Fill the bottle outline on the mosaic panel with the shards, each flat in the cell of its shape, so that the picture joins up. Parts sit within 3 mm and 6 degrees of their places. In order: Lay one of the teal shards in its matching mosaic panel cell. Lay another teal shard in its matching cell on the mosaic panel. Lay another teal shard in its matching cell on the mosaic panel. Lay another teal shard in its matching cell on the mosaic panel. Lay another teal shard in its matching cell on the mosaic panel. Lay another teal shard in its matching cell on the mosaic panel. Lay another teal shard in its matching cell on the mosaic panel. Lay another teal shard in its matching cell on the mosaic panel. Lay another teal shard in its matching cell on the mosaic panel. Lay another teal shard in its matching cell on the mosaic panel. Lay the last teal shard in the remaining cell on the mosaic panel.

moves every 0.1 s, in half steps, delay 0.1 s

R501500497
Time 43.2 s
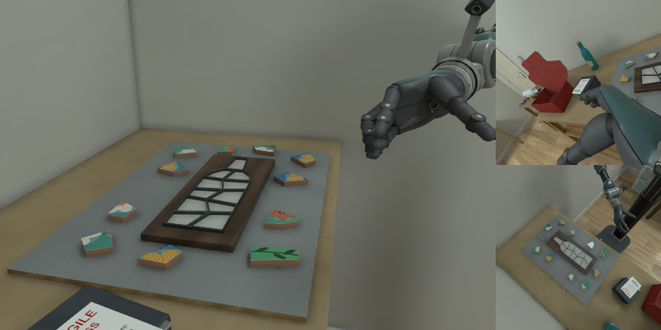C521 R553535359492531405401505510096t515488623i521606624m504606625r487607622l472604602e640504456

B504500503
B515501509
B528502518
B540503525
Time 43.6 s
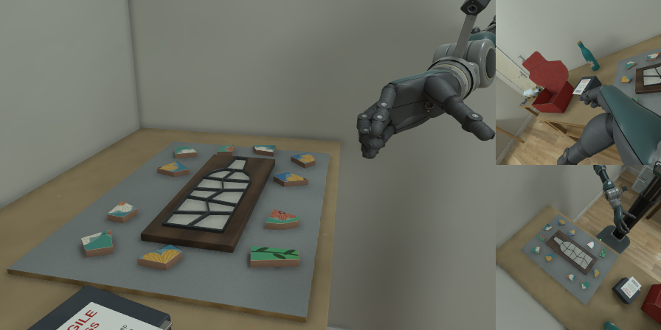C521 R551535359493531405400504508096t515488623i521606624m504606625r487607622l472604602e637504457

B546503529
B546503529
B539503525
B528502518
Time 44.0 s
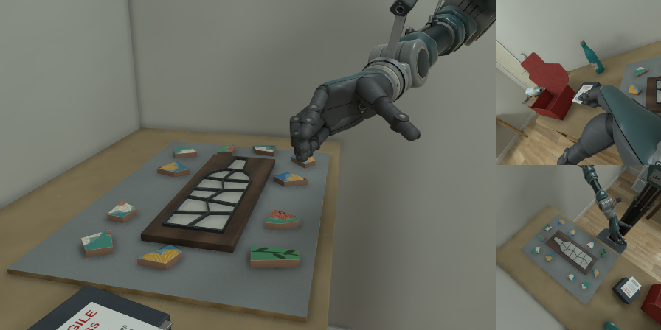C521 R530535358502531405400505500096t515488623i521606624m504606625r487607622l472604602e610504463

B513501508
hold
hold
hold
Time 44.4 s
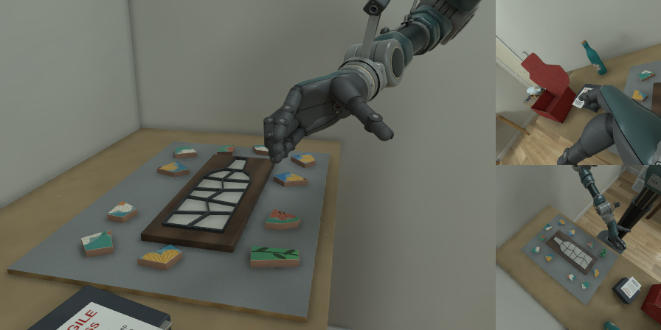C521 R526535357504531405400504498096t515488623i521606624m504606625r487607622l472604602e600504464

hold
hold
hold
hold
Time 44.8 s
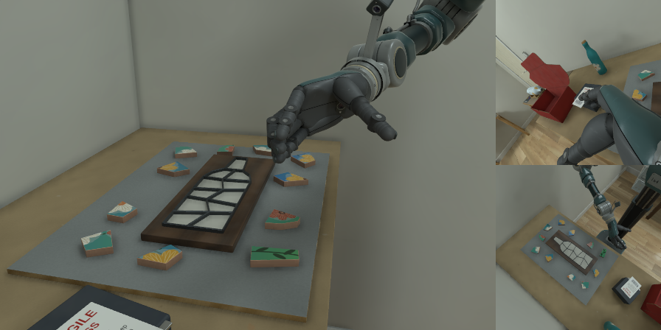C521 R525535357504531405400505498096t515488623i521606624m504606625r487607622l472604602e600504464

hold
hold
Rm500497500
Ri498500500m500480498r500487501l500497502
Ri496500500m501453483r500460494l502476507
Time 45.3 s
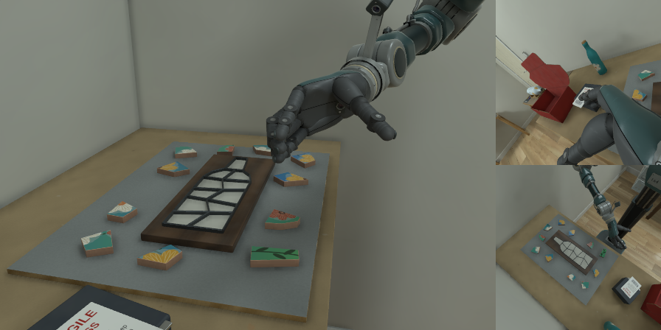C521 R525535357504531405400505498096t515488623i521606624m504604625r487606622l472604602e599504464

Ri495500500m502445459r502440468l506444494
Rm502462455r503451451l507440465
Ri498500500m501486469r503477455l504464454
Rl501492468
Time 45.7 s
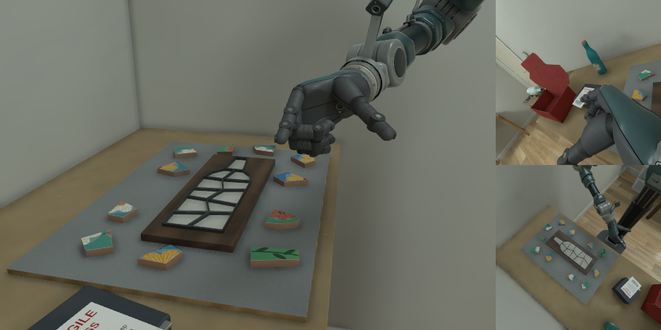C521 R525535357504531405400505498071t515488623i516604624m506544579r490540576l479538574e599504464

Rm500500496l500501486
R501500497t500501500i500499500r500500497
R503502507502504504500t500506502i500493502l501500497
R505506522502512510500t500509501i500491501
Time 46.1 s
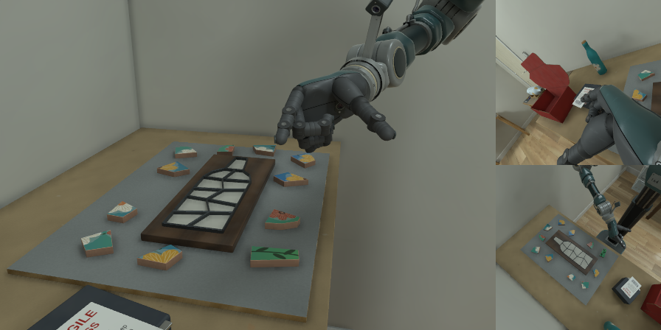C521 R525535358503531405400504498070t515489623i515604624m506544575r490540567l479539561e599504465

R507508538505518513500t500508501i500492501
R509512553507520512500i500495500
R509512563507522512500t500504500i500497500
R506514573511524511500t500505501i500494501m500500499r500500499
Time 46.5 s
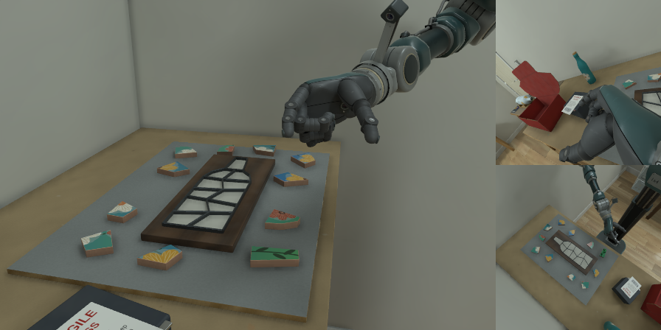C521 R526538369486535407401495513055t515498625i516594625m506544575r490540566l479539560e616503462

R508514581514526507500t499500500i499500500
R509514589515528505500t500504500i500496500
R509514596519528503500t500515500i500485500m500500498r500501498l500501498
R509514600522528500500t500498500i500501500m500499500r500500499l500500499
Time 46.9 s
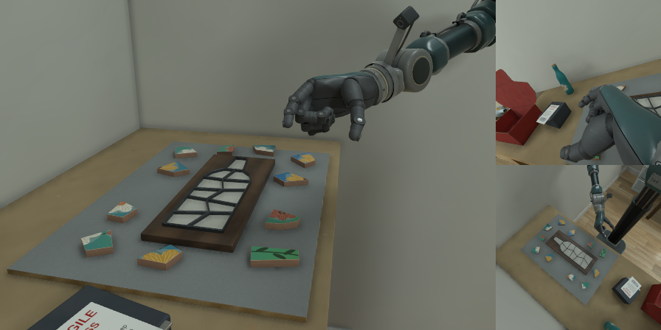C521 R527541389468544416405488530045t515505625i515586626m506544573r490540565l479539559e633498459

R508514603524530495500t500497499i500505499r500500501l500500501
R509514606525530492500t500493499i500510499l500500501
R510514608526530489500m500500501
R508516609527530487500
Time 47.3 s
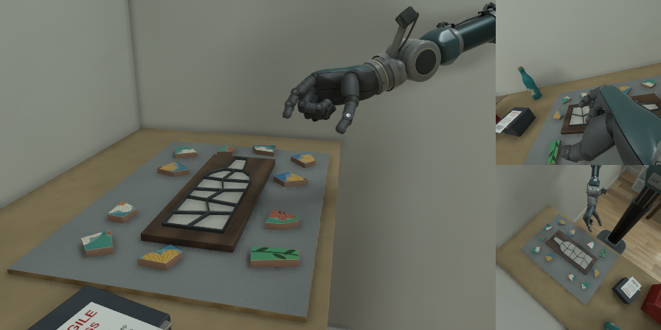C521 R528544412455559434413485547051t515502624i515592625m506543574r490540566l479539559e647494452

R508516609525528483500
R510518608525528481500
R510520608524528479500
R511524606523528477500e504510488
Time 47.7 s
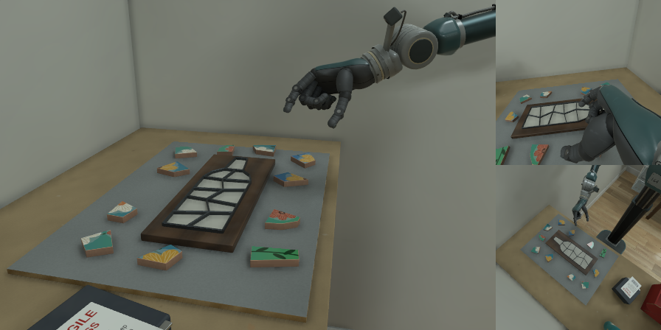C521 R530548434452574453420486559052t515501624i515593625m506543574r490540566l479539559e652494447

R509526600522524476500e491512499
R507532596520522475500e484516504
R509538589517522473500e477516512
R508542581515520472500e471514519
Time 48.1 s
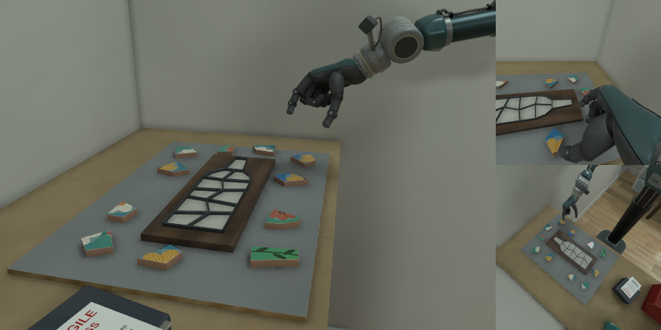C521 R533555456460587472429490570052t515501624i515593625m506543574r490540566l479539559e651497446

R507546569513516473500e467514520
R505548559509514475500
R506546547506510478500
R506538534504508483500
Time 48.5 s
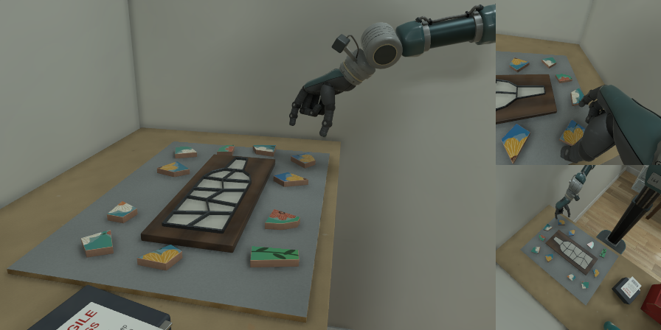C521 R535565471475595483437497577052t515501624i515593625m506543574r490540566l479539559e644500450

R504524520504506488500
hold
hold
hold
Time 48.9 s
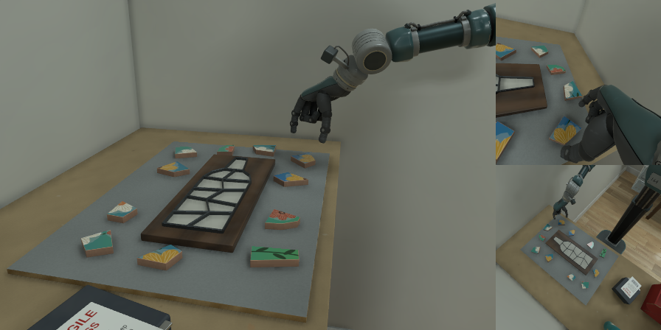C521 R536569476481597485439500579052t515501624i515593625m506543574r490540566l479539559e640502452

hold
hold
R500500496
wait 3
R497512499
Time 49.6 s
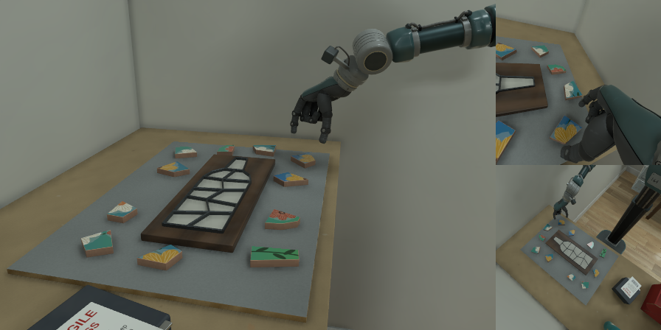C521 R536570475481597486439500579052t515501624i515593625m506543574r490540566l479539559e640502451

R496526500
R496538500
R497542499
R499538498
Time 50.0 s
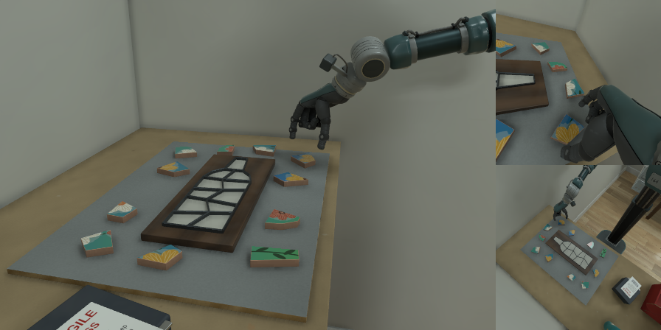C521 R535575475481597485439500579052t515501624i515593625m506543574r490540566l479539559e639505450

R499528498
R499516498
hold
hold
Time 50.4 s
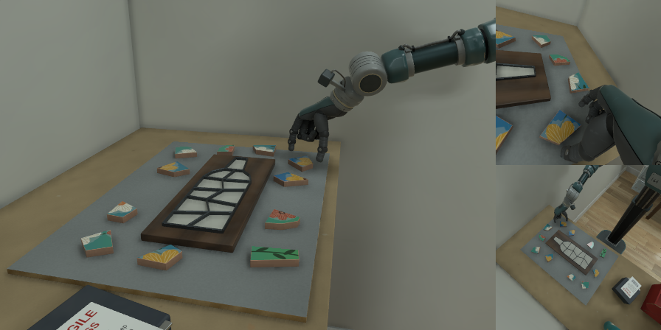C521 R535581475481597485439500579052t515501624i515593625m506543574r490540566l479539559e637508448

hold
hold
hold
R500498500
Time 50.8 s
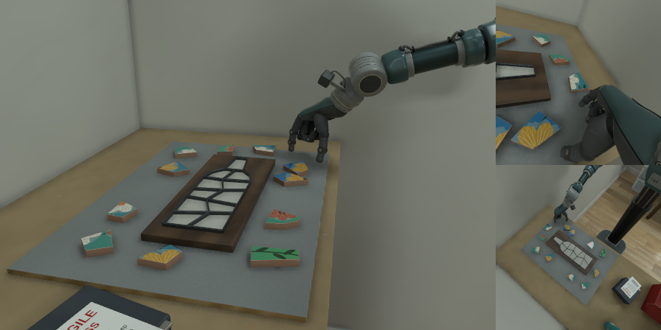C521 R535581476481597485439500579052t515501624i515593625m506543574r490540566l479539559e637508448

hold
hold
hold
R500486496
R499472492
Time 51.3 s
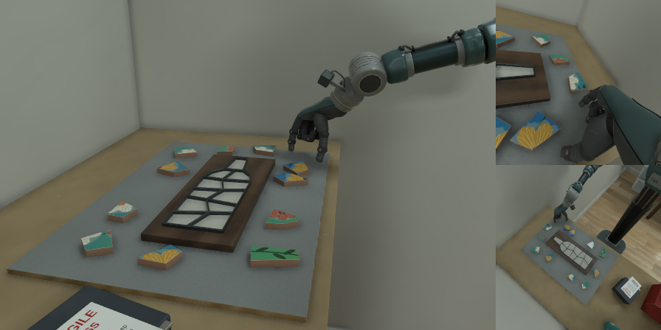C521 R535580476481597486439500579052t515501624i515593625m506543574r490540566l479539559e638508448

R492458475500502500500e507490506
R484456455500504500500e502504495
R477476440500506500500e493526477
R475502435500506500500e486542465
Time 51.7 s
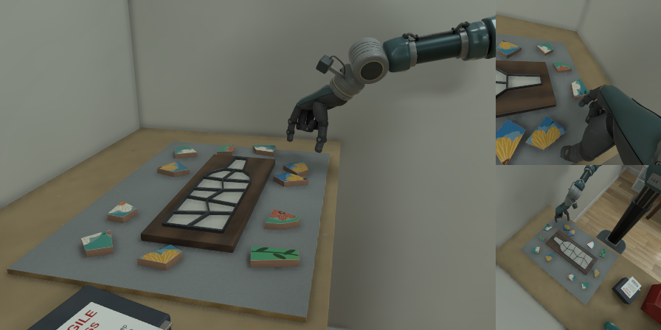C521 R532573468481597486441500581052t515501624i515593625m506543574r490540566l479539559e638509446

R482518451500504500500
R491522473
R498516490
hold
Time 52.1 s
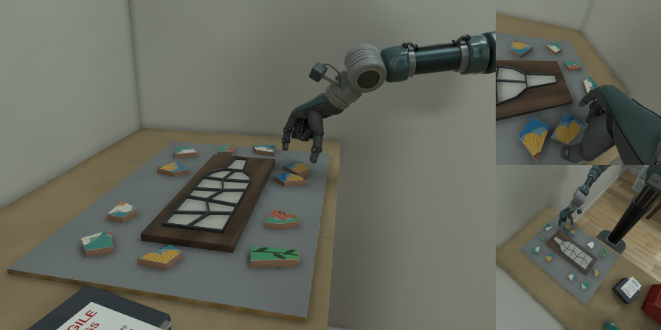C521 R530577461480597486443500582052t515501624i515593625m506543574r490540566l479539559e636515441

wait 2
R499502498
R499506498
R500510500
R500510500500502500500
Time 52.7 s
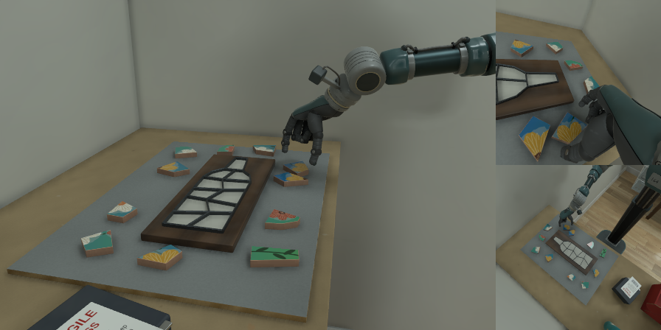C521 R530578461480597486443500582052t515501624i515593625m506543574r490540566l479539559e635516441

R499510498
R501512497
R502512499
R500510500
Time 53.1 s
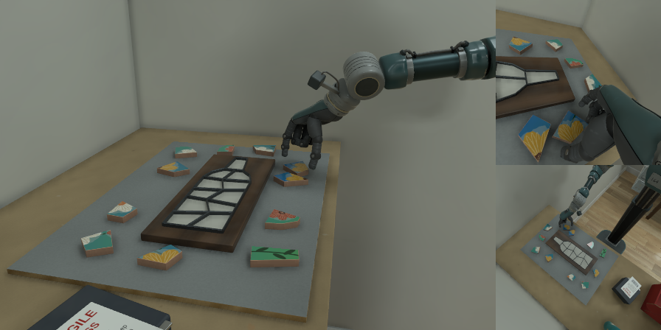C521 R530580461480597486444500583052t515501624i515593625m506543574r490540566l479539559e635517440

R499510498
R501510497
R501510497
R499510498
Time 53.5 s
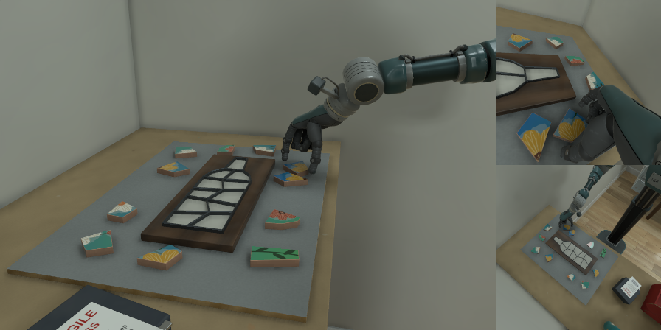C521 R530582462480597486443500582052t515501624i515593625m506543574r490540566l479539559e634518439

R499508498
R499508498
R501508497
R501508497
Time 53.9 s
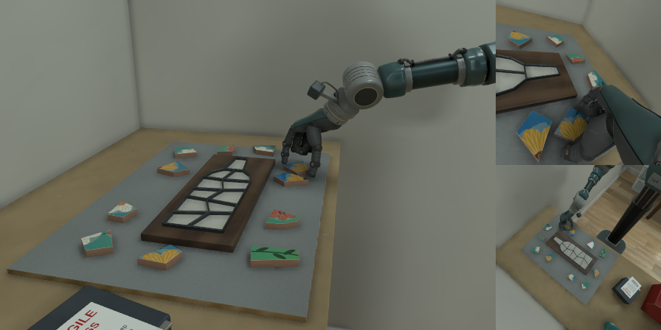C521 R530585461480597486443500582052t515501624i515593625m506543574r490540566l479539559e634519438

R501500497
hold
hold
hold
hold
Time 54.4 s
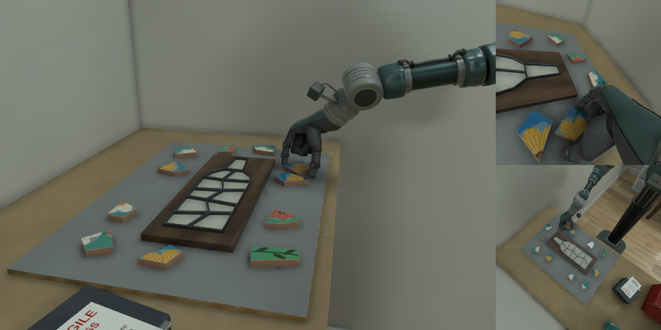C521 R530585461480597486443500582052t515501624i515593625m506543574r490540566l479539559e634519438

hold
R501496497501502502500t500504500i500496500
R500494496t500505500i500494500
Rt500505500i500494500
R501498497500502500500t500505500i500494500
Rt500505500i500494500
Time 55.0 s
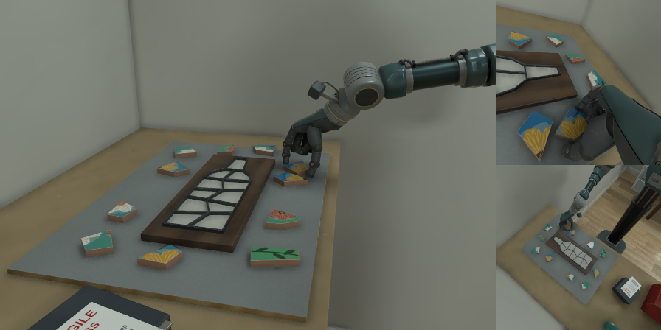C521 R530584461480597487444500583044t515506624i515587625m506543574r490540566l479539559e634519437

Rt500505500i500495500
Rt500504500i500495500
R499500498t500504500i500495500
R499504498t500503500i500495500
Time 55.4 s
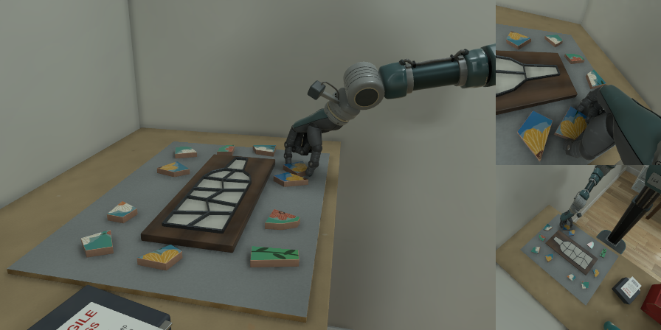C521 R530584461480597487445500583035t515512624i515580625m506543574r490540566l479539559e634519437

R499506498t500504500i500495500
Rt500502500i500497500
R501504497t501510499i501492499m500500498r500501498l500500498
Rt501516498i501485497m500500497r500500497
R500502496500498500500t501518498i501484497m500500497l501500497
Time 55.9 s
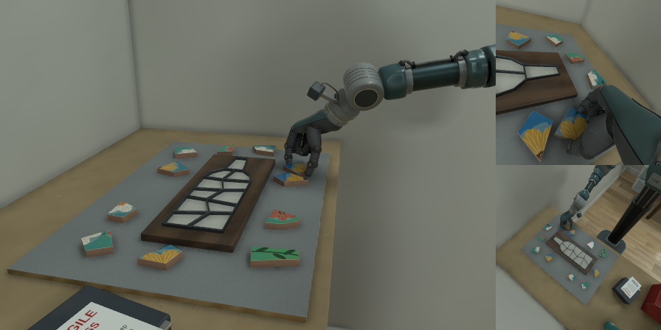C521 R530584461479597486445500583032t515513624i515576625m506543573r490540565l479539558e634519437

R496488491502492499500t502519497i502483497m500500497r500500497
R489472483502484499500m500500497r500500497l501501498
R476462467501464502500m500500497r500500497l500500498
R463464448501444502500m500500497r500500497l500500498
